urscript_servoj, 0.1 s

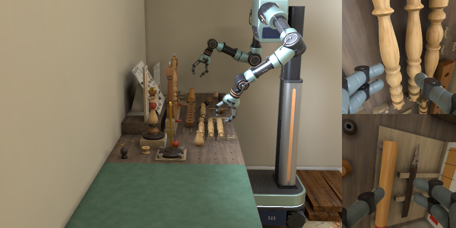R joints -3 11 119 10 -90 -6, 482 -269 209, 43 2 -90, 88 20 42, 38, tips 0 -28 145, 12 27 146, -12 27 146. L joints -37 61 97 82 -34 156, 342 446 89, 38 -28 -88, 89 -15 43, 41, tips 0 30 146, 12 -28 147, -12 -28 146. Torso joints 822. Base. Camera 474 2559 681, 7 -96 -26, -100 -7 -1
servoj([-0.0538, 0.1853, 2.0742, 0.1787, -1.5677, -0.1091]) # right
rq_move(178) # right
set_thumb([0.000, -0.028, 0.145]) # right
set_index([0.012, 0.027, 0.146]) # right
set_middle([-0.012, 0.027, 0.146]) # right
servoj([-0.6515, 1.0569, 1.6850, 1.4283, -0.5866, 2.7275]) # left
rq_move(172) # left
set_thumb([0.000, 0.030, 0.146]) # left
set_index([0.012, -0.028, 0.147]) # left
set_middle([-0.012, -0.028, 0.146]) # left
set_torso([0.822])
set_base([0.000, 0.000, 0.0000])

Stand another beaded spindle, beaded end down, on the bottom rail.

servoj([-0.0530, 0.1851, 2.0728, 0.1785, -1.5676, -0.1093]) # right
rq_move(177) # right
servoj([-0.6234, 1.0120, 1.5943, 1.5417, -0.6115, 2.6635]) # left
rq_move(173) # left
set_thumb([0.000, 0.030, 0.145]) # left
set_middle([-0.012, -0.029, 0.146]) # left
set_base([0.000, 0.000, 0.0001])
